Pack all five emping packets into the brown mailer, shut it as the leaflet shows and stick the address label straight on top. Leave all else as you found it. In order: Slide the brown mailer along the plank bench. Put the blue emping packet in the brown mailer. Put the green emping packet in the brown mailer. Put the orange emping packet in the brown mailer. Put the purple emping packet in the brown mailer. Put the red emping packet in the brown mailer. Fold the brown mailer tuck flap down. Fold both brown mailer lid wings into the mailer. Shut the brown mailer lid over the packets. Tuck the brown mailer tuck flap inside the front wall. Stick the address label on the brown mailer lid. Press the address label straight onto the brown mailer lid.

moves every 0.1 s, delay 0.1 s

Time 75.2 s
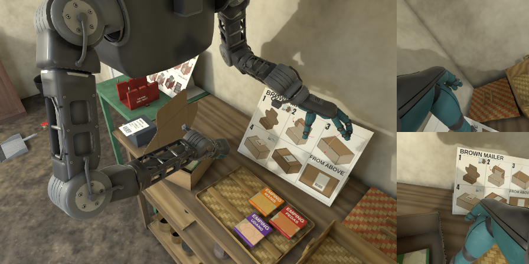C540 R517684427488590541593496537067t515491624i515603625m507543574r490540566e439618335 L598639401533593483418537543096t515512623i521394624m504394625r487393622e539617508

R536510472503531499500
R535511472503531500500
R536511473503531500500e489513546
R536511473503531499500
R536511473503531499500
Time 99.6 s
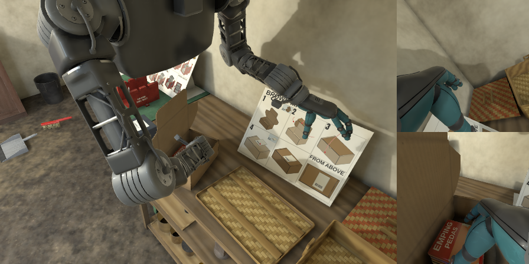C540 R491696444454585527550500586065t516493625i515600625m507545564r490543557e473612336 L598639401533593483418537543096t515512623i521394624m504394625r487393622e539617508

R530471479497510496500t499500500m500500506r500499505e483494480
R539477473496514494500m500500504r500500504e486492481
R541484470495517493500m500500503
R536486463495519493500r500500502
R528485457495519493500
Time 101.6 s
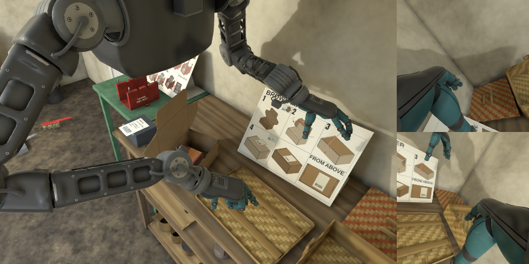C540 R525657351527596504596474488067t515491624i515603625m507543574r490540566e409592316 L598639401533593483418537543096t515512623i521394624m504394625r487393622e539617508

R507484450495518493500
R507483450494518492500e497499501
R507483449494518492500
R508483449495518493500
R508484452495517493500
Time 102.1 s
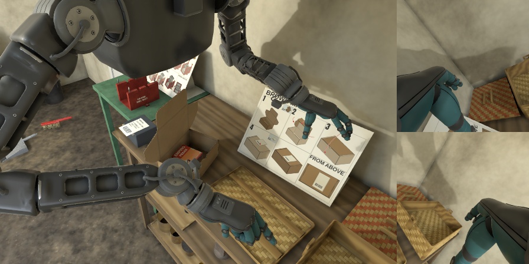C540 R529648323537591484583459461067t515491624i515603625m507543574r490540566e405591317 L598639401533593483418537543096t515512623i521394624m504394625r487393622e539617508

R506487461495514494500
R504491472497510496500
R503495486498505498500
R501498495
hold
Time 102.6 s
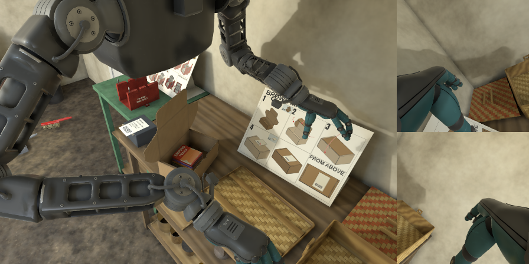C540 R532641304540587470569450447067t515491624i515603625m507543574r490540566e407594318 L598639401533593483418537543096t515512623i521394624m504394625r487393622e539617508

hold
R500500500
Rt517508502i502507498m499501506r500500501
Rt547537496i505521490m498510531r500499516
Rt559567479i509533480m497552551r497525548
Rt538586459i509533476m498596530r494577547
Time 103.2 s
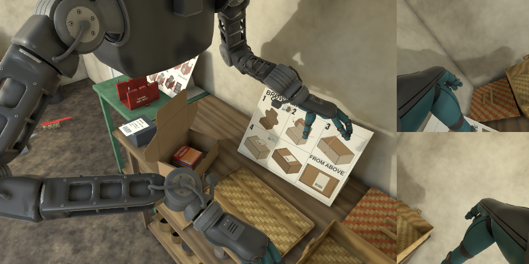C540 R532641304540587469569450448061t535501626i517610622m506544584r490539570e407594318 L598639401533593483418537543096t515512623i521394624m504394625r487393622e539617508

Rt497580454i507522482m500594498r493598517
Rt478550470i504509491r496575487
Rt479523488i502503496m501518487r499531483
Rt490507497i501503496m500507493r500510491
Ri500502497m500505495r500507493
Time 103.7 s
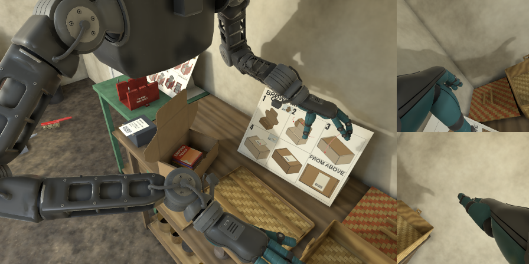C540 R532641304540587469569450448028t560602575i527641600m504648607r483638604e407594318 L598639401533593483418537543096t515512623i521394624m504394625r487393622e539617508

Rt498501500m500504496 Lt517491502i501493497m500497500
Lt548461497i502480490m500484497r499492498
Lt559431479i504471482m500471491r498479491
Lt537412459i505469476m500463482r496474486
Lt499421455m500470481r496473481
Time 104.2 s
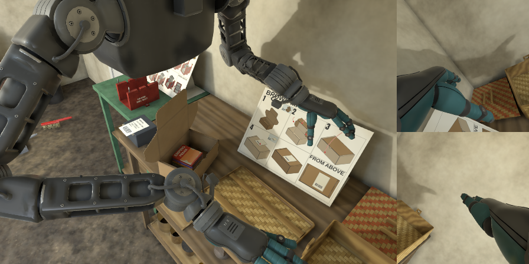C540 R532642304540587469569450448029t556604574i527643597m504653602r483645598e407594318 L598639401533593483418537543086t562478620i523377616m504377622r487384619e539617508

Rt501500500 Lt482450470i502491490m500485488
Lt482477486m501493493r499490490
Rt501500500 Lt489492496i500497497
Rt499500500 Lt493497499 B499501500
B495501501
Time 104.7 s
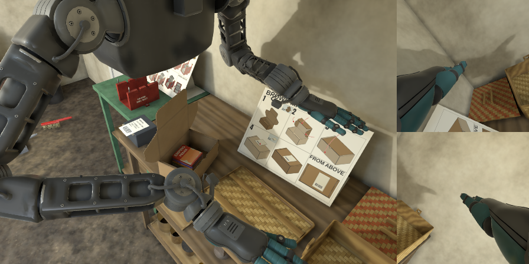C540 R532642304540587469569450448030t557603574i527643597m504653602r483645598e407594318 L598639401533593483418537543030t559398575i526359601m505347603r483356599e539617508

Rt499500500 Li500499499 B488501502
Li500499499 B478502504
B469504506
Li500499498 B461505507
B454506509
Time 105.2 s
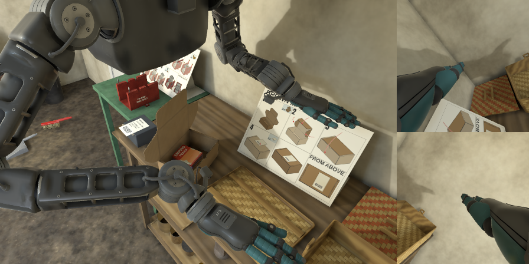C540 R528641311540587470569450448029t555604574i527643597m504653602r483645598e403594324 L593639408533593483417537542030t555397574i526357598m505346602r483355598e533617515

B447507510
Li500500499 B442508511
Li500500499 B437510512
B434511513
Li500499499 B431511513
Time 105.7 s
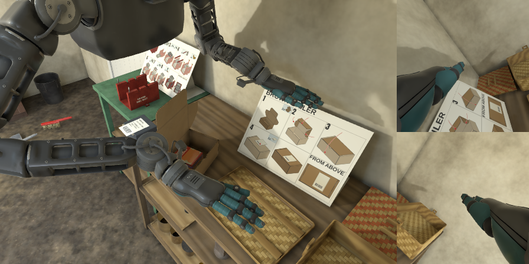C540 R514641335541587471571450451029t555604574i527643597m504653602r483645598e389594343 L575639435534593484416537539028t555397574i526360602m505346602r483355598e511617539

Li501496495 B430512513
B430513513
B431514513
Li500497496 B433514513
B437513513
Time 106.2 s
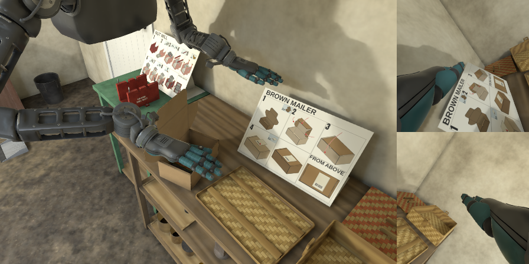C540 R495642367542587473574450455029t555604574i527643597m504653602r483645598e369594369 L551639470534593486414537535028t555397574i527360601m505346602r483355598e482617570

B442513511
B448513510
B454512509
B460510508
B468508506
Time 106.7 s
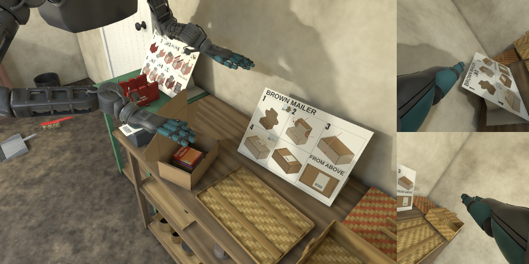C540 R481642392543587475575450457029t555604574i527643597m504653602r483645598e354594390 L533639496535593487413537532028t555397574i526360601m505346602r483355598e458617596

B477506504
B486504503
hold
hold
hold
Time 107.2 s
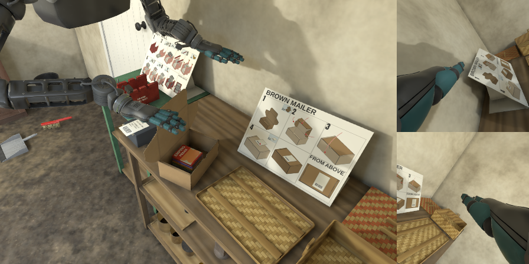C540 R474642404544587476576450459029t555604574i527643597m504653602r483645598e349594398 L524639509535593488412537530028t555397574i526360601m505346602r483355598e449617606

hold
hold
hold
R500497507505502496500 L495503497495498503500
R501495516510505492500 L490506495490496507500
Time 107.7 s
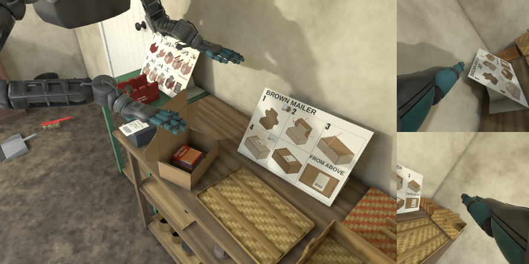C540 R474641403544587476576450459029t555604574i527643597m504653602r483645598e349594398 L525639509535593488412537530028t555397574i526360601m505346602r483355598e450617605

R501493525515508488500 L484509492485494511500
R503490531519510485500 L481511490482492513500
R502489533521511483500 L478513488480491515500
R502490533522511483500e497526529 L478514488479491515500e471501494
R502491533521511483500e498526532 L478514488479491515500
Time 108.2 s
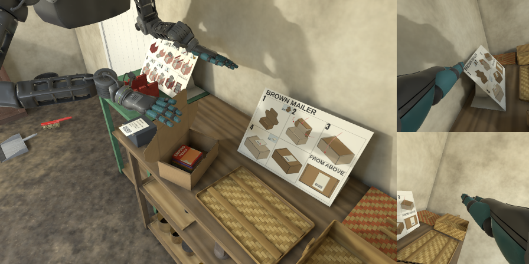C540 R476637417561579492556450434029t555604574i527643597m504653602r483645598e347603407 L515644503519592466403524510028t555397574i526360601m505346602r483355598e438619602

R503490534521511483500e499527537 L478515488479492515500
R502491535521511483500e499526542 L478515488478492515500
R503491535521511483500e500524544 L478515488478491515500
R503491535521511483500e502522546 L477515488479491515500e473495494
R503491535521511483500 L477515488479491514500e483494501
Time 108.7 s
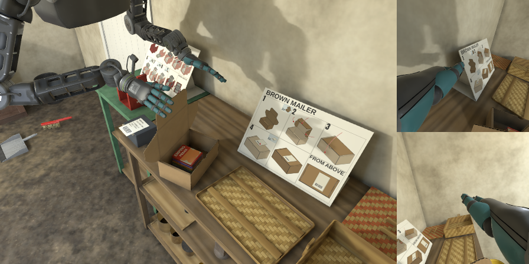C540 R478630435582557504526468409029t555604574i527643597m504653602r483645598e346617427 L503651496503575434401495490028t555397574i526360601m505346602r483355598e422618598

R503492535521511482500 L477515488479491514500e492494506
R503492536521510482500 L477516487479491515500e491494504
R504491536521510483500 L477516487479492515500e490495500
R504492534521510484500 L477515487480492514500e487496497
R503493528517508486500 L481512490484493512500
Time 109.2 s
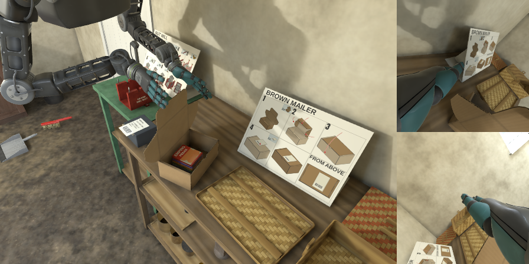C540 R480625452596529502503498400029t555604574i527643597m504653602r483645598e349625453 L492657489499548412408466483029t555397574i526360601m505346602r483355598e415615599

R502495520512506490500 L487509492489495509500
R501497511507503495500 L494505496494498504500
hold
R500500500500500500500
L500500500
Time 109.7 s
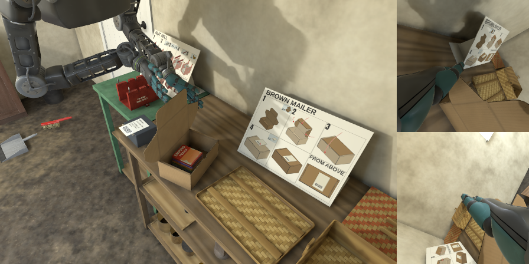C540 R482621463599511495493522403029t555604574i527643597m504653602r483645598e352626464 L485661485501527404416448484029t555397574i526359601m505346602r483355598e411614597

R501501500
R505506497
R511511494501500500500
R514514492502500500500
R515515491502500501500
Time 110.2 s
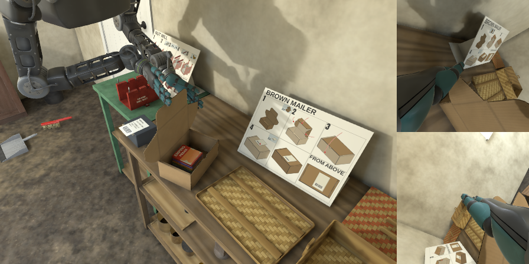C540 R485624462599511496493522403029t555604574i527643597m504653602r483645598e354627464 L485661485501528404416448484029t555397574i526359601m505346602r483355598e411614597

R517514489503500502500r498500500
R519514488506500502500r496501499
R521512486508500503500r492501498
R521512485510500504500r489501499e520503498
R522512484512500504500r486502497e522503497
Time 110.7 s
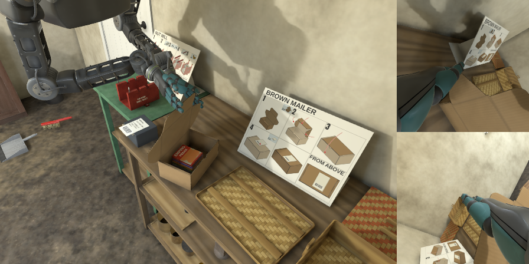C540 R496629455599515497493527404029t555604574i527643597m507653602r495642600e363628463 L485661485501528404416448484029t555397574i526359601m505346602r483355598e411614597

R522514483514501504500r484503497e523502498
R521518483515501505500r483504496
R519522483517501506500r482504496
R516525485517501506500r484504495
R513527487516501506500r487502496
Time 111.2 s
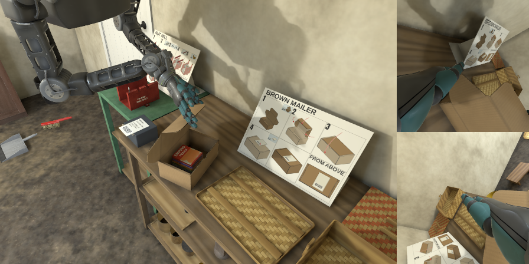C540 R508636446597525501489546412029t555604574i527643597m504653602r482644598e375629461 L485661485501528404416448484029t555397574i526359600m505346602r483355598e411614597

R509530489516500506500r490502496e512499495
R506531491515500506500r492501498e510499493
R500531494515500507500r494501498e505500496
R494530498515500507500r497499500e501500498
R490527500514500507500r499500500e497500498
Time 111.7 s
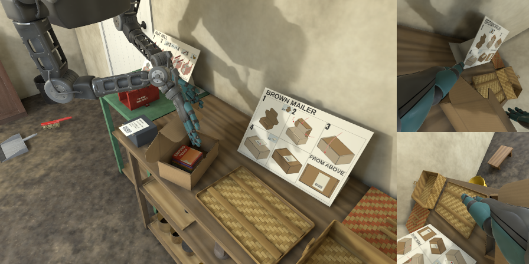C540 R511652441593535509483566427029t555604574i527643597m504653602r472647594e381629459 L485661485501528404416448484029t555397574i526359600m505346602r483355598e411614597

R490519501512500505500r501500500e496500499
R497502499505501502500r502501499e501500499
R504485496498500499500r503501499
R501470491493497496500r504501499
R488466485491494496500r504500499e483500479
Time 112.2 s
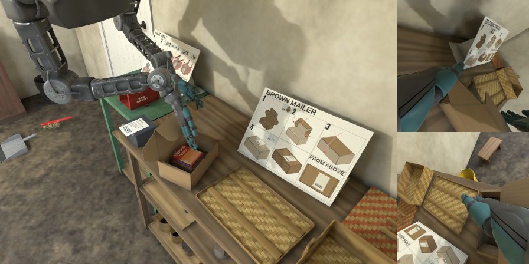C540 R509653440592537513480572434029t555604574i527643597m504653602r475646596e381629458 L485661485501528404416448484029t555397574i526359600m505346602r483355598e411614597

R471471480492491496500r503500500e466498464
R460477479494488496500r504499500e453493459
R454480479495487497500r504500500e446488460
R453482481496488497500r505500500e444481462
R452486483495489496500r502499502e441475466
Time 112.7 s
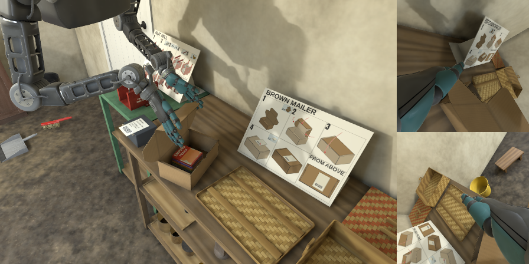C540 R493641432591534524496565424029t555604574i527643597m504653602r481645596e363626442 L484661485501528404416448484029t555397574i526359600m505346602r483355598e411614597

R450492487494489495500r500499502
R449499491494491495500
R449506495495492495500r499500500
R452516499496493495500
R457525502496493495500e458468505
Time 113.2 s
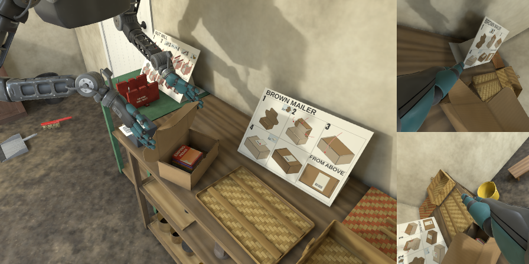C540 R464639426588530538516555418029t555604574i527643597m504653602r482644598e330610430 L485661485501528404416448484029t555397574i526359600m505346602r483355598e411614597

R467537505497494497500e475481508
R478543507499495499500e489494509
R488539507500496499500e498502508
R493529505 L500500500
R497515502500499500500
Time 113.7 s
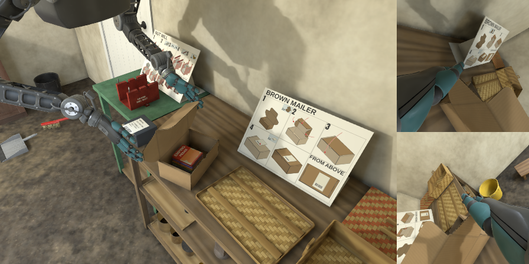C540 R450657429585527545527552419029t555604574i527643597m504653602r482645597e319601433 L485661485501528404416448484029t555397574i526359600m505346602r483355598e411614597

R499505501
hold
hold
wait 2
R501500499
hold
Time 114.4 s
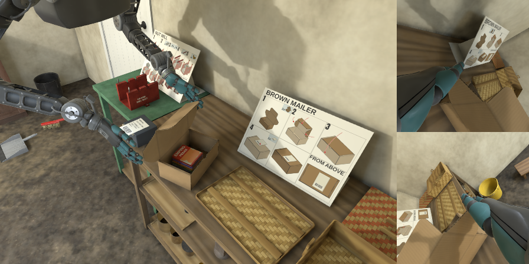C540 R450659430585527546527552419029t555604574i527643597m504653602r482645597e319602434 L484661485501528404416448484029t555397574i526359600m505346602r483355598e411614597

R501500499
hold
hold
hold
R503505506499500499500 L495499494499500499500
R507509511498500498500 L492498487498500498500i500500499
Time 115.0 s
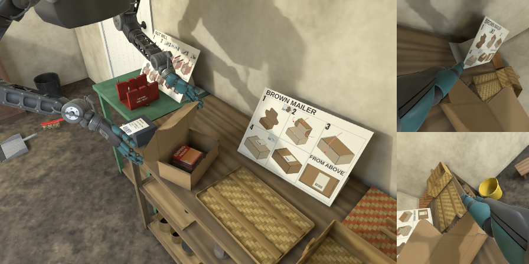C540 R450660430585527546527552419029t555604574i527643597m504653602r482645597e319602434 L484661485501528404416449484029t555397574i526359600m505346602r483355598e411614597

R513507508499499498500 L498498484499501498500
R519502502 L509498482499502499500
R524498496501498499500 L515498481498503500500i501497497
R524498498502498498500 L514498482497502501500i501498497
R524497499503499497500i500498502 L512497479496501502500i501499498
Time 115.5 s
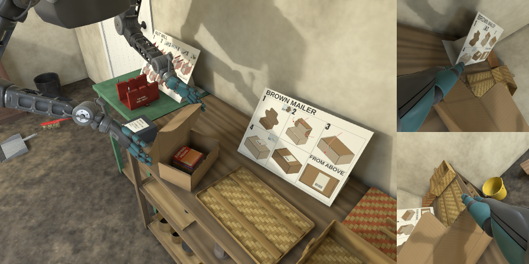C540 R459662431585526547529550419032t555604574i527645594m504656598r482645597e325608436 L487660476500525403414450487030t555397574i526356596m505346602r483355598e413618592

R524497503505500497500i500498503m500496505 L510497478495500503500i501500499
R523497505505501497500 L507497477495499503500m499501500
R522498508505502496500i500498503m499495506 L503498477495498503500i501500499
R521498511506503496500i500498503m499495506r500499501 L500498476495497503500i501500499
R520498513506503497500i500499501m498496505e515513514 L499498477495496503500i500500498m499501501e494503476
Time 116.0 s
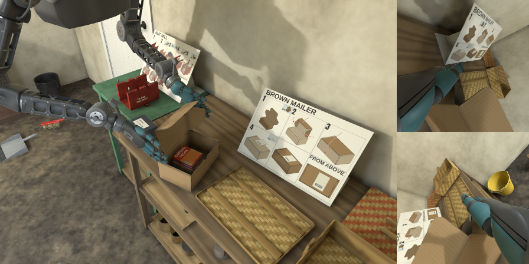C540 R471660432587517546531554422030t555604574i527643597m506654601r482645597e334615436 L491659465501517401417445489030t555397574i528356597m505347601r483355597e417622583

R516499514505503498500r500499502e513511514 L496499479496497503500i499499497m499500501e496502480
R514499514504503499500i500501499m498498502r500499502e511510515 L495499481497498503500i499498495m500499500r499501501e498502484
R511500513504502501500r500499502e510508513 L494500484499498503500i500497496m500500501e498502487
R509500511503501502500m500502498 L494500487500499503500r498502503e499501490
R505500507i500501498m501503496r499499501 L496500492i500501501m500501500r498503503e500500494
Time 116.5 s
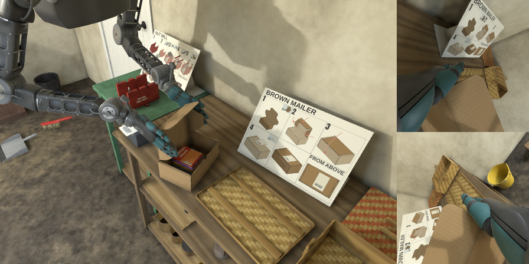C540 R479659439590513542527559424028t555604574i527644597m504650606r483646597e341621444 L489658455506513401420441488031t555397574i527355595m504346602r483353595e415624572

Rr499498502 L499500497500500501500m500499498e500500498
Lm500500499r498502502
Ri500501498r498497503 Lr498503504
Ri500501498 Lr498503504
R503501504i500502497r498497503 L498501496r498504505
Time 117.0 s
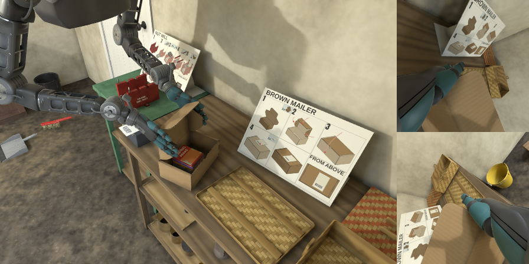C540 R480659439589514543527559424029t555604574i526642599m505653602r483646596e342621444 L489658454505514401420441487030t555397574i527357597m504347602r482354596e415624571

R505503505i500502497r498497503 L498502493e503501496
R510503503501500498500r498497504 L503503491498499500500e508503495
R514504500500500496500 L507504488497499498500e506504489
R517505498500501495500 L510504486496500497500e505504484
R518506497500501494500 L511505486495500497500e506503483
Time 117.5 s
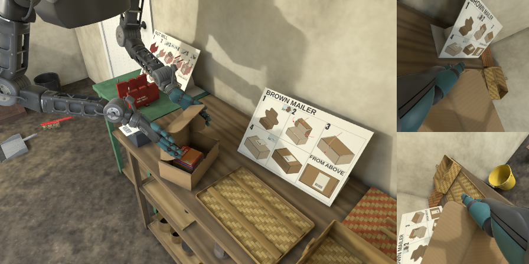C540 R483660437589514543528556422028t555604574i526641600m505653602r482645597e345622443 L493659452506514401418444487030t555397574i527357597m504347602r482355597e418625570

R519507497500501493500 L513507485494499497500r499503503e507503482
R519508497500501492500 L513509485494499497500e507503481
R519510497500501493500r500497503 L512510486494499496500r500503503e506502480
R518511498499501493500 L511511487494499496500e506501480
R517513499499501493500 L510513487494499496500
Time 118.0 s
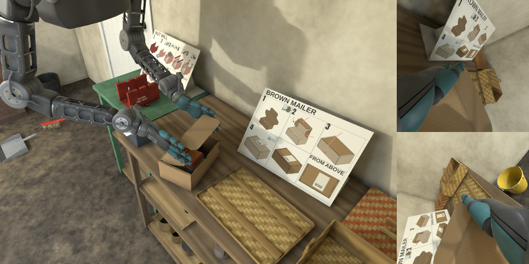C540 R491665433590509542532550419028t555604574i526641600m505653602r481644598e353625444 L501663447506509401413451490030t555397574i527357597m504347602r481355597e424627564

R515514499499500493500 L509514488494499496500
R514515500500500493500r501498502 L507515489495499497500r500503503
R511513500500501494500 L506513491495499497500
R505505497 L506505498496499499500r501503503
R499497493502501498500r501498502 L505496507498499501500r501502502
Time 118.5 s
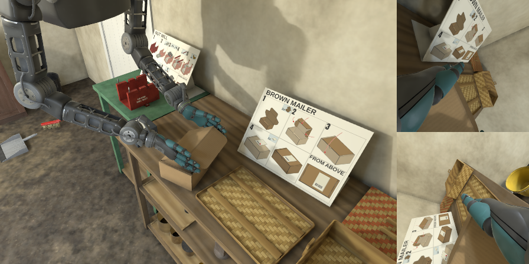C540 R497671430591504542536543417028t555604574i526641600m505653602r482644598e362627447 L506670444506504400410457492030t555397574i527357597m504347602r482356598e428628556

R494490488502501501500r500499501 L502490516503499503500r501501502
R492483484502500504500 L495489523508500504500r500500501e498500533
R492471485501500508500r500502499 L479488527514500506500r500498498e494498542
R496459488500500511500r500502498 L466489529516500507500e487494542
R497454491499500513500 L457495528512500507500r500498498e477490535
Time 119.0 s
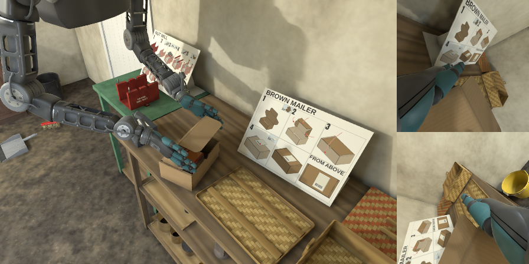C540 R494662423590510541532547418028t555604574i526641600m505653602r483644599e357625438 L501665454506519402413453485030t555397574i527357597m504347602r483357599e428628568

R497455491499499513500 L455502526507501507500e476488532
R497465494499499511500r500501499 L454507525504501506500e486488535
R498476496499499507500 L454509522502503506500e493488536
R499488499500499504500 L455515514501509504500e502491530
L456520503500515502500e513496523
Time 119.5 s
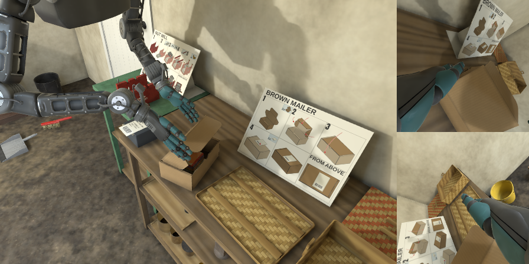C540 R492645420587527542524551418028t555604574i526641600m505653602r483645597e355616420 L480667467502530405418445481030t555397574i527357597m504347602r483355598e418622587

R501499499500500500500 L461524494500518500500e521501513
L468524488500517499500
L483520484500511500500
L497514485
L503507490500501500500
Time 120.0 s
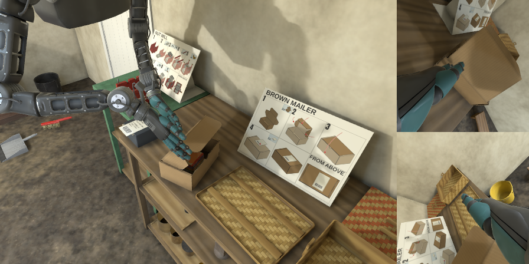C540 R492644420586528542523552418028t555604574i526641600m505653602r483645597e355615419 L460679463477530407417444503030t555397574i527357596m504347602r483355598e427622591

L501503496
hold
hold
Ri500500499
Rt510493504i499495504m500498502r500499501
Rt523468520i498485513m500487511r501494506
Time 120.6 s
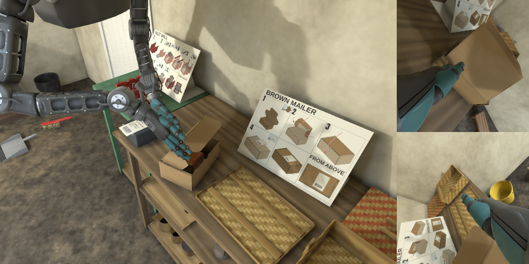C540 R492644420586528542523552418028t555604574i526641601m505653602r483645597e355615419 L461680462476530407417444503030t555397574i527357596m504347602r483355598e428623589

Rt514438538i496478516m499477517r502485513
Rt480414546i497479514m499468518r504477517
Rt442414531i497482509m499472513r504469518
Rt449447513i499490504m500480507r503478511
Rt466471499m500487502r501486506
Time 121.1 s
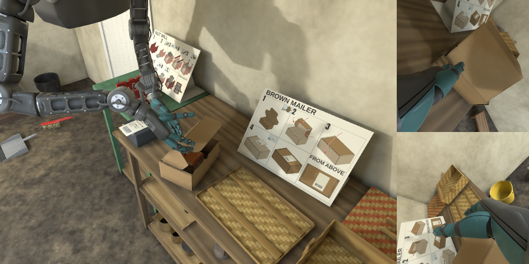C540 R492644420586528542523552418083t551517624i522611622m504620623r486620616e355615419 L461680462476530407417444503030t555397574i527357596m504347602r483355598e428623589

Rt487488497
Rm500496500
R500500501499500500500t497508500i500497500m500493500r500494500
R501501503495497502500t499511501i500491500m500487500r500488500 L501500500
R502503506490493505500t499514500m500488500
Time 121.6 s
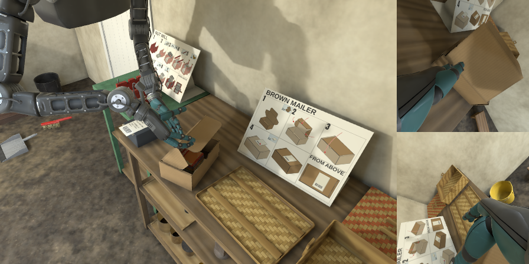C540 R492644420586528542523551417096t516490624i521600626m504605625r487605622e355616419 L461680462476530407417444503030t555397574i527357596m504347602r483355598e428623589

R504503509483489508500t500512500i500495498m500488500r500489500e512490481 L502500499
R505504512477486511500t500512500i500493499m500488500r500489500
R506504513475484512500t500507500i500490500m500490500r500489500 L502500498
R506506515475483513500t500504500i500495500m500495500r500496500
R507506516474483513500t500500501i500501500m500500501r500497500 L502500498
